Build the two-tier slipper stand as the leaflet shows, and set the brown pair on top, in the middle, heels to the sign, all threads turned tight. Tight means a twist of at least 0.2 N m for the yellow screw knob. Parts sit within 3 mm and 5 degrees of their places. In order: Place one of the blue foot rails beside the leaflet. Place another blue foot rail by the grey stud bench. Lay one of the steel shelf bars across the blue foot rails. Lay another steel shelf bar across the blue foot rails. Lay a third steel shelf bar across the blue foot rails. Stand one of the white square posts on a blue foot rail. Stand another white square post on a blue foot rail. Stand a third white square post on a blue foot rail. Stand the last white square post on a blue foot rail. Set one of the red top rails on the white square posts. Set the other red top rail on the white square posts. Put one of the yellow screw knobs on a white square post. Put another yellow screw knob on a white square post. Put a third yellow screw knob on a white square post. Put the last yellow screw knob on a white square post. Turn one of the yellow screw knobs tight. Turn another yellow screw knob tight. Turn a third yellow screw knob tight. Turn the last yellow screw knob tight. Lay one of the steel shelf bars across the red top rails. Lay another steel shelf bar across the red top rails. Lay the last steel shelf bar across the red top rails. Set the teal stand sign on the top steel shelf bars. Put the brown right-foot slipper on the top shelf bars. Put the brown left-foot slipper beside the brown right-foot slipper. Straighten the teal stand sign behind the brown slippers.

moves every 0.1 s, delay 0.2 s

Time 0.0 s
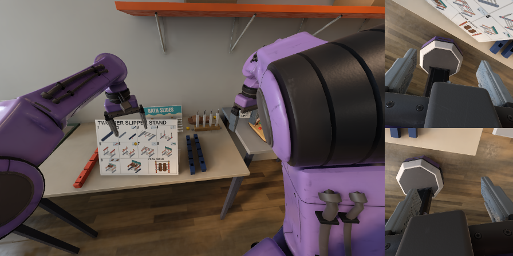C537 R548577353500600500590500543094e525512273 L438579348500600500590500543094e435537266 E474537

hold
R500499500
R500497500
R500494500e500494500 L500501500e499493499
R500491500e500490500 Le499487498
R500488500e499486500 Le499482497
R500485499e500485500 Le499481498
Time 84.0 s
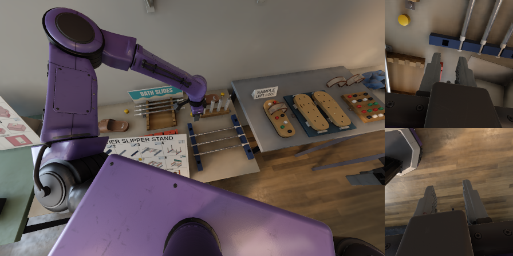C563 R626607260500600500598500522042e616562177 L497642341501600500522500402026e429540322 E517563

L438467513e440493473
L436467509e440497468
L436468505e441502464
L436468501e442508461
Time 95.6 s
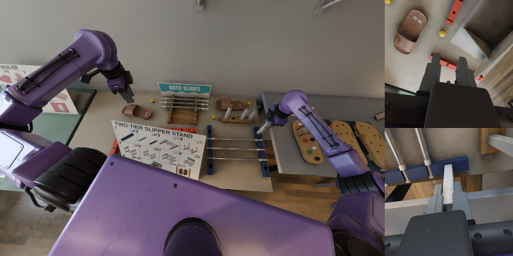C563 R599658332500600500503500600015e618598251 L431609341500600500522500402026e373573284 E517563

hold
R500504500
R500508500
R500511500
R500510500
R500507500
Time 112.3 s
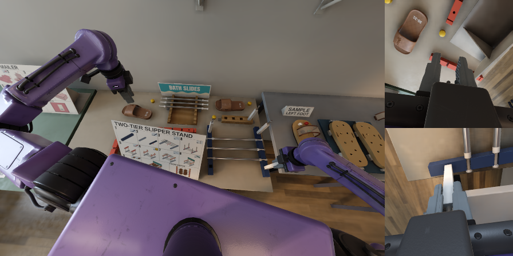C563 R598657280500600500503500600015e629575207 L431609341500600500522500402026e373573284 E517563

R500502500
R500506500
R500510500
R500511500
R500509500
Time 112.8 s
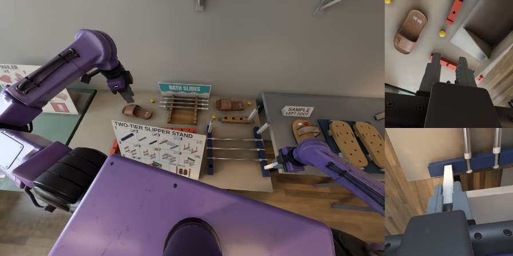C563 R598659280500600500503500600015e629576208 L431609341500600500522500402026e373573284 E517563

hold
hold
hold
hold
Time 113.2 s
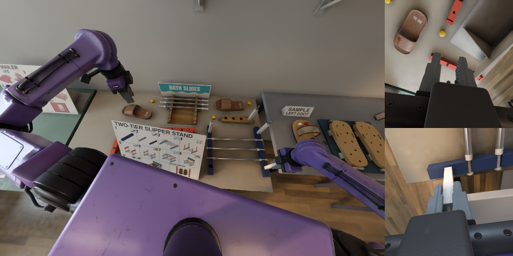C563 R598661280500600500503500600015e629577208 L431609341500600500522500402026e373573284 E517563

R500502500500500500516
hold
hold
hold
R500497500
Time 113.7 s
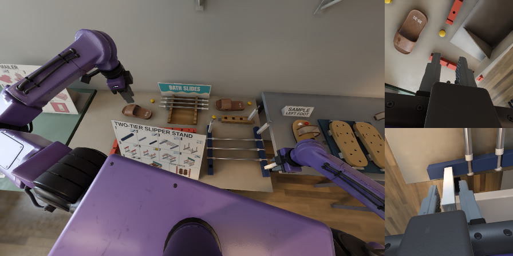C563 R598662280500600500503500600031e629577208 L431609341500600500522500402026e372573284 E517563

R500487500
R500474500
R500458500
R500445500
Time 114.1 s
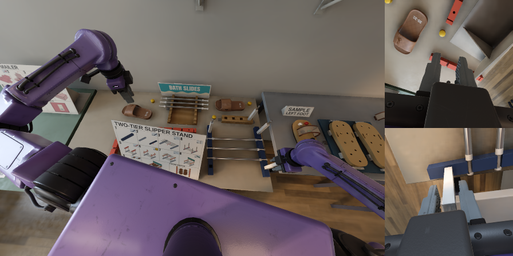C563 R598659280500600500503500600031e629575207 L431609341500600500522500402026e373573284 E517563

R499437504
R498435511
R497440525
R496447538
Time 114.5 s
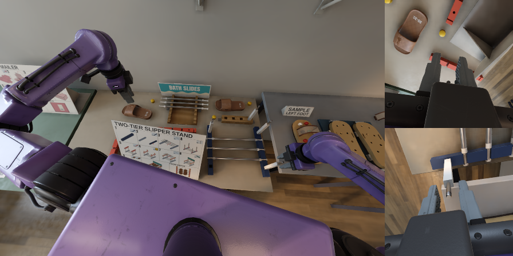C563 R598641281500600500504500600031e629570205 L431609341500600500522500402026e373573284 E517563

R495457551499501500500
R494466560500501500503
R493475566500501500500e494524573
R492482568500501500500e488519573
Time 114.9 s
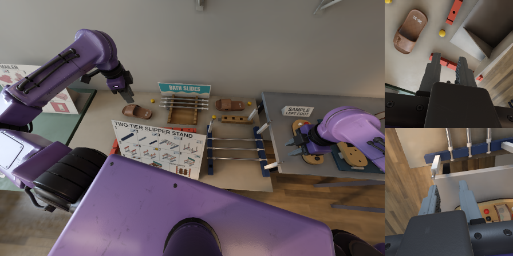C563 R596623294500600500504500600031e630577221 L431609341500600500522500402026e373573284 E517563

R492489569e482515571
R492495569500502500500e478510566
R493502570e473508563
R493508570e468510559
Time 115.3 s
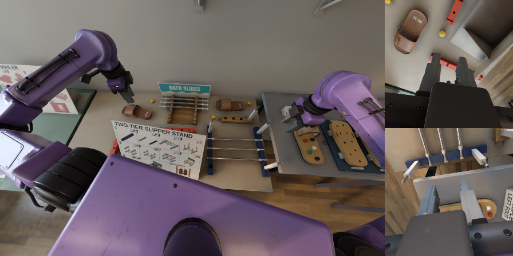C563 R594617320500600499506501600034e625582245 L431609341500600500522500402026e373573284 E517563

R492516568501501499500e463513555
R493525565e460514549
R494537556502501499500e461517541
R495546547502501500500e463519532
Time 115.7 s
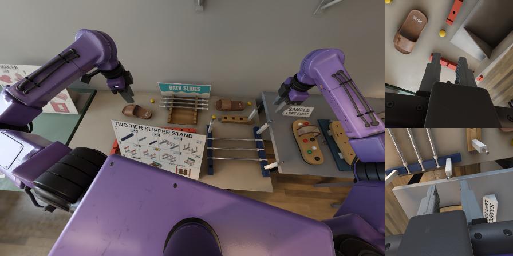C563 R592620340500600499507501600034e613586265 L431609341500600500522500402026e373573284 E517563

R497550531e472521519
R498547517e482519509
R500532506e492514502
R500517501501500499500
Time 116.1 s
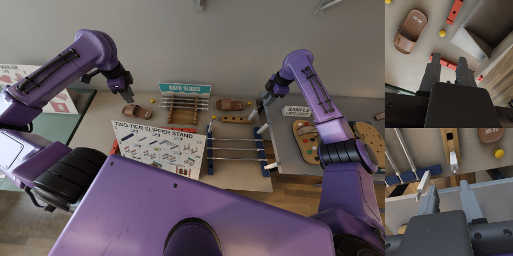C563 R590637355499600499508501600034e603592273 L431610341500600500522500402026e373573283 E517563

hold
hold
hold
R501514501500501500500
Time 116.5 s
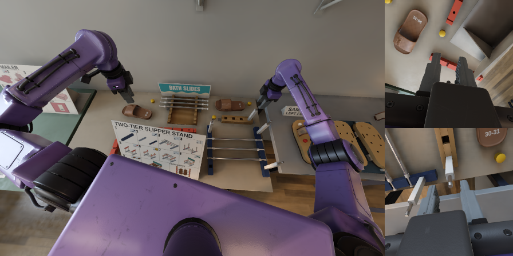C563 R590641356500600500508500600034e602594273 L431610341500600500522500402026e373573284 E517563

R501529502500502500500
R500543502500502500500e491516500
R500548501e490518499
R500544500e490517499
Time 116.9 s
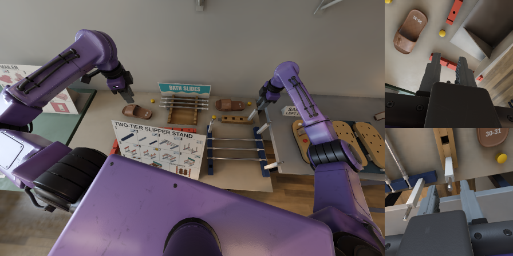C563 R590647356500600500509500600034e600596273 L431609341500600500522500402026e373573284 E517563

R500536500
R500522500
hold
hold
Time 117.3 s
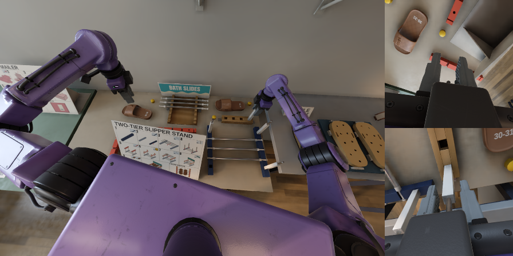C563 R590661357500600500510500600034e597601273 L431610341500600500522500402026e373573283 E517563

hold
hold
R500499500500500500466
hold
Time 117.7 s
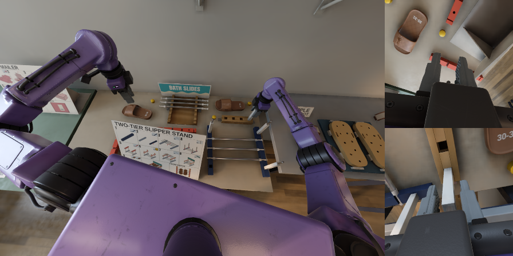C563 R590663357500600500510500600034e597601273 L431610341500600500522500402026e373573284 E517563

hold
R500500500
R500494500
R500483500
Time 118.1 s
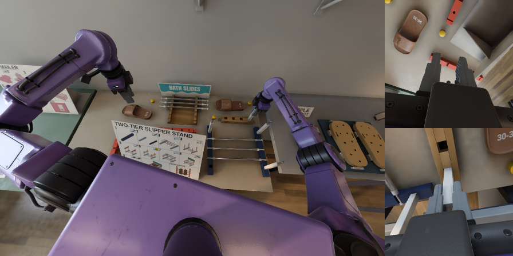C563 R590662357500600500510500600015e597601273 L431610341500600500522500402026e373573284 E517563

R497471496500497500500
R492465490500492500500e514494492
R485468480500485500500e517500486
R478476472499481501500
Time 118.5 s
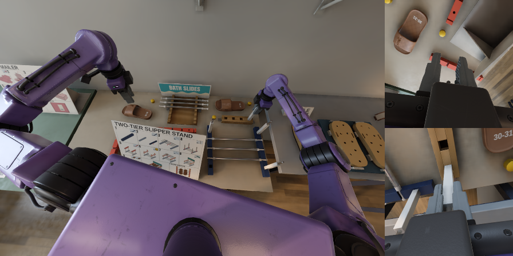C563 R588653355500600501505499600015e600599272 L431610341500600500522500402026e373573283 E517563

R473485465499478500500
R470491463499477500500
R468495461499476500500e514506480
R468498461499476501500e511508481
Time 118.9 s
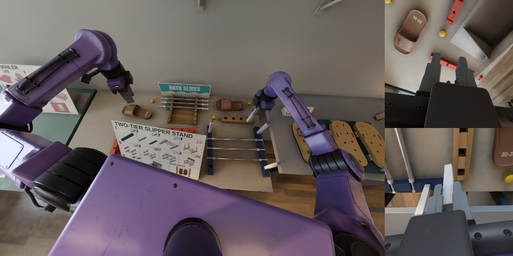C563 R579648344501600501479499598015e607599265 L431609341500600500522500402026e373573284 E517563

R468499461499476501500e510508482
R468499461499476501500e509506484
R468500461499476500500e507505486
R468500461499476500500e506505487
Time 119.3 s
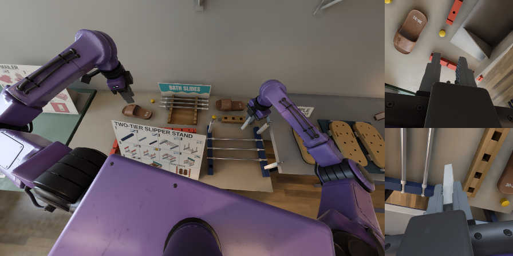C563 R570647332500600501456499590015e611602259 L431609341500600500522500402026e373573284 E517563

R468501461499476500500e504505489
R468502461499476500500e503506490
R468502461500476500500e502506492
R468502461500476500500e501507493
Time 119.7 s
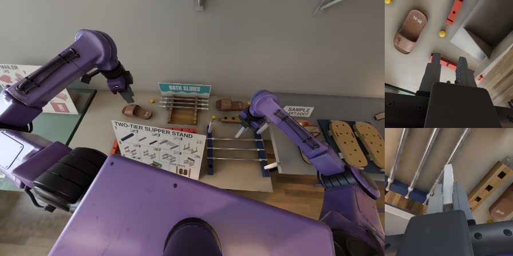C563 R559647319500600500432500574015e612604255 L431609341500600500522500402026e373573284 E517563

R469502462500476500500e499507495
R469502462499476500500e497507497
R469503462499476500500e495508498
R469502462499477501500e494509499
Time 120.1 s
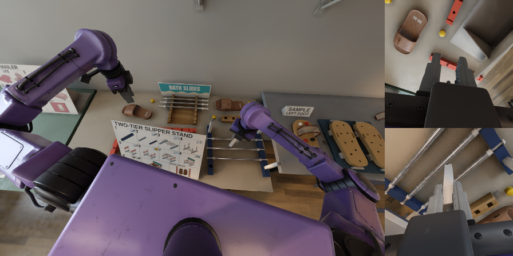C563 R548648306501600501414500551015e612606253 L431609341500600500522500402026e373573284 E517563

R469503462499477501500e493509500
R468503462500477500500e491510503
R469503463500477500500e489510505
R471503465500478500500e488511505
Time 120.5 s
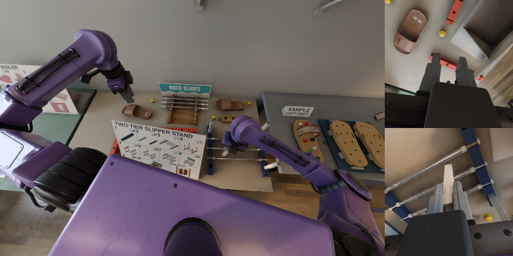C563 R537649293500600500403500526015e610609253 L431609341500600500522500402026e373573284 E517563

R478502472499483500500
R487501483500490500500
hold
hold
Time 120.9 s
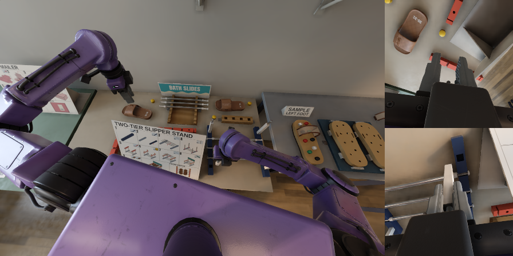C563 R529650283500600500400500504015e607612255 L431609341500600500522500402026e373573284 E517563

hold
R490505500
R480509500499499500500
R480515500e482513507
R486517500e487514499
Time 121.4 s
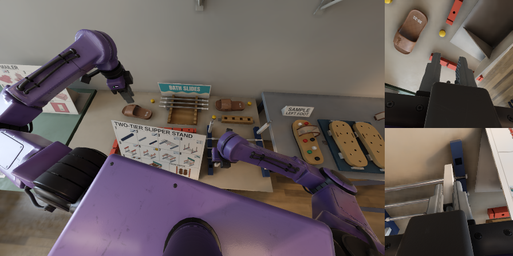C563 R527651282500600500400500504015e604613256 L431609341500600500522500402026e372573284 E517563

R494517500e493513492
R498513500e496509492
R500508500e499506494
hold
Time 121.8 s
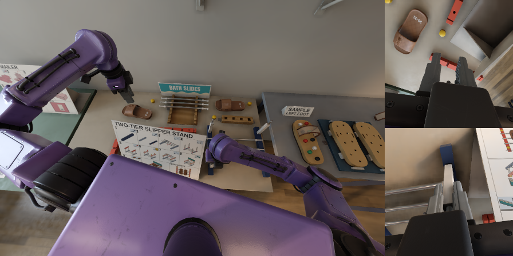C563 R523656282500600500400500503015e601617255 L431609341500600500522500402026e373573283 E517563

hold
R500500500
hold
hold
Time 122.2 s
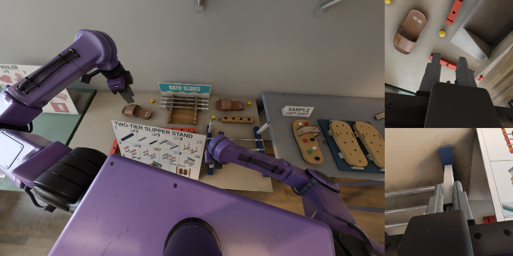C563 R523658282500600500400500503015e600618255 L431609341500600500522500402026e373573284 E517563

R500504500
R500508500
R500511500
R500510499
R500507499
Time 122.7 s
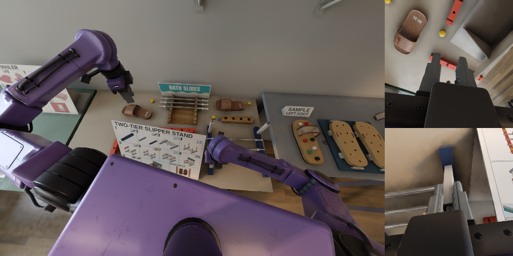C563 R523659283500600500400500503015e600619254 L431609341500600500522500402026e373573284 E517563

hold
hold
R500501500500500500500
hold
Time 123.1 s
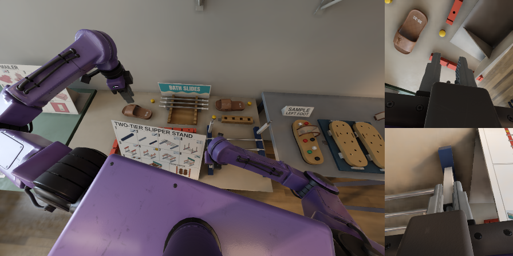C563 R523661282500600500400500503015e600619253 L431609341500600500522500402026e373573284 E517563

hold
R500502500500500500516
hold
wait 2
R500493499 L495500502500498500520
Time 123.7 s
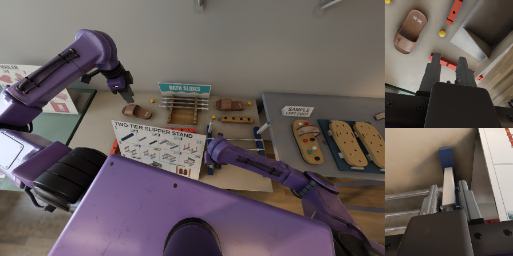C563 R523662283500600500400500503031e600620253 L431609341500600500522500402026e373573284 E517563

R500481499e501493508 L485500506500495501500
R500466500e503484518 L471500512499490502500e498506494
R500452501e504473528 L457501516499485504500e498508492
R503442504e507461534 L445503516498481505500e497512489
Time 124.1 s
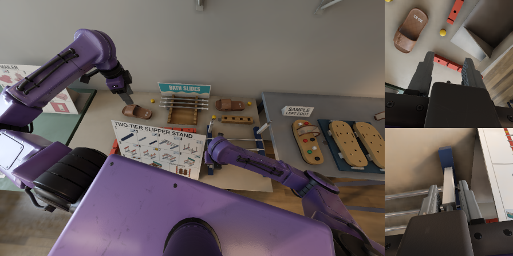C563 R523658282500600500400500503031e600617255 L428609342499600500525500403046e372575283 E517563

R508438509e510454533 L438506511498479505500e497518486
R517441517e515453524 L436510502498479505500e497522481
R527448526500501500500e519457511 L437515491498478505500e496523474
R536456534e522464499 L443520478497478505500e496521466
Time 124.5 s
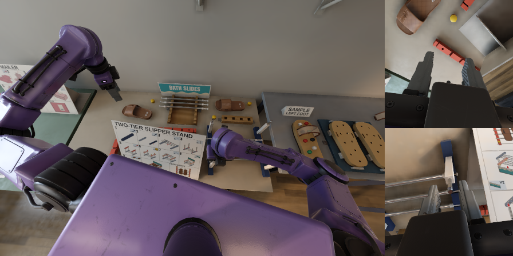C563 R524639284500600500400500503031e604604266 L410611347495600497546499411046e371580278 E517563

R543462538500502500500e522471492 L451525466497478505500e496517457
R547466539e521475489 L461530457496478505500e497511452
R549469539500502500500e521473487 L469535452496478505500e498509449
R551471537e519473486 L477540451496478504500
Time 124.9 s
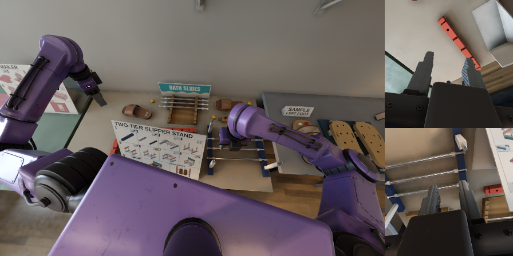C563 R536624296500600500400500504031e612593264 L391618339492599492567499426046e370587265 E517563

R553472535500502500500e518473485 L484544452496478504500
R556473531500502499500e518472483 L489549456495478503500
R558473527500502499500 L493554462495478503500
R560474521500502500500 L496558471495478502500
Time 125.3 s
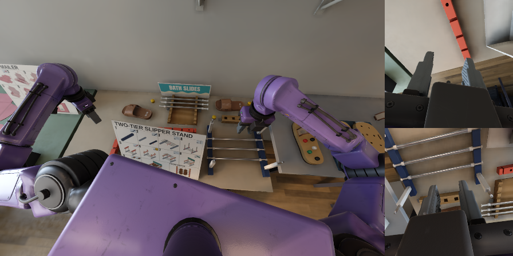C563 R554614308500600500400500506031e618583259 L383632323490598485584500445046e372592248 E517563

R562475514500502500500e516478474 L499562480495478502500e511521489
R564477504500503500500 L500564488495479502500e510522499
R564478494 L501565494495479502500e509523506
R562480483500503499500 L501560496496481501500e509521508
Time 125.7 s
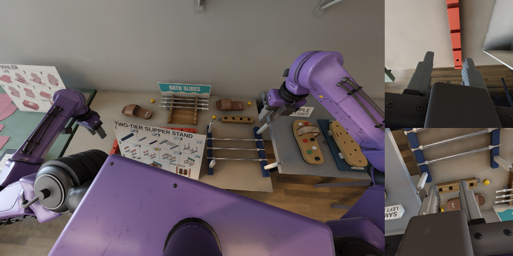C563 R574605315500600500400500508031e624576251 L382652313493597477595500470046e375599243 E517563

R559482473e515484451 L501551496497485501500e509519506
R555485463500503500500 L501537496499491500500e508515503
R551489455 L501521497500496500500e505509500
R546492449500502500500 Le502504499
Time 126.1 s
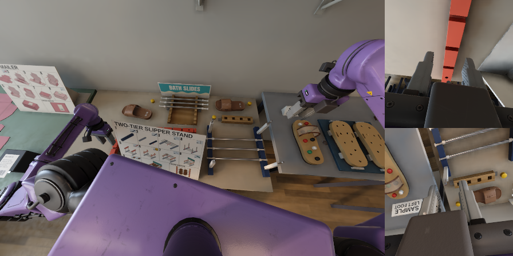C563 R598598307500600500401500512031e629571234 L382674311497595470600500491046e378606245 E517563

R542496445500502499500
R537499442
R533502440499502500500
R529507438499502500500
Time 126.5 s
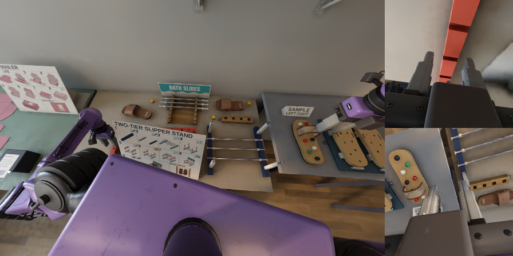C563 R611596292500600501401500514031e630568211 L382676311498596470600500493046e378607245 E517563

R527512438499502500500
R523521442
R518530451499501500500
R512530465
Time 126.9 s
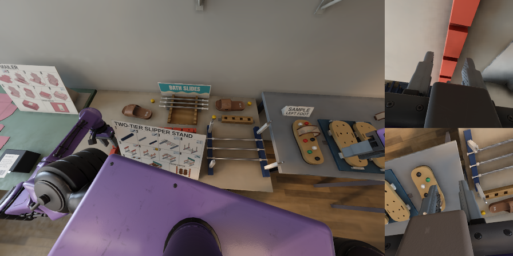C563 R622598271500600501401500516031e622566187 L382676311498596471600500492046e378607245 E517563

R506520482
R502509493 L500500501
hold
R500501500
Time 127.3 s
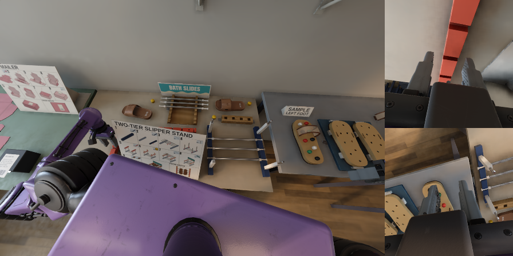C563 R626607260500600500401500517031e616567178 L382676311498596471600500492046e378607245 E517563

hold
L500501499
L502510496e500499499
L503519492500499500500e498496498
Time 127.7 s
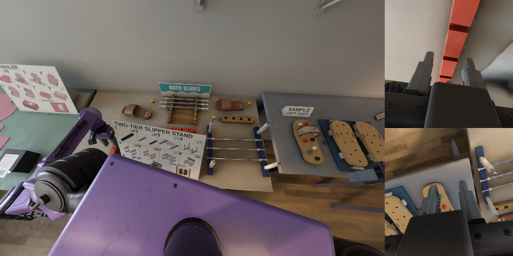C563 R626607259500600500401500517031e616567177 L382676311498596471600500492046e378607245 E517563

L503524490e496493499
L501523491e495492501
L500516494e496493502
Le498496501
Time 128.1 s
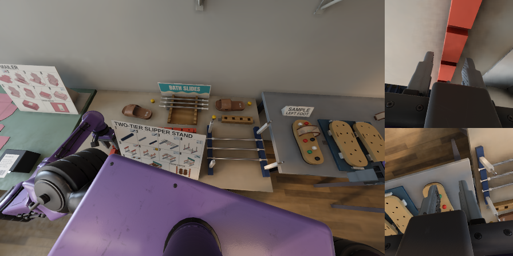C563 R626607260500600500401500517031e616567177 L383682309498596470600500493046e377605245 E517563

hold
hold
L500500500
hold
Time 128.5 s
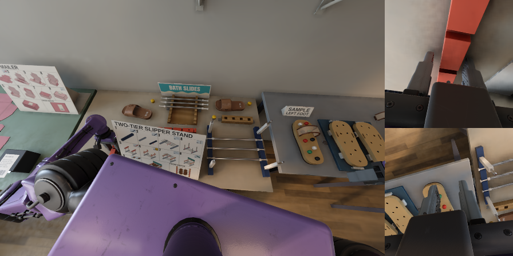C563 R626607260500600500401500517031e616567177 L383685308498596471600500493046e377604245 E517563

L500500500500500500466
hold
hold
hold
L500492500
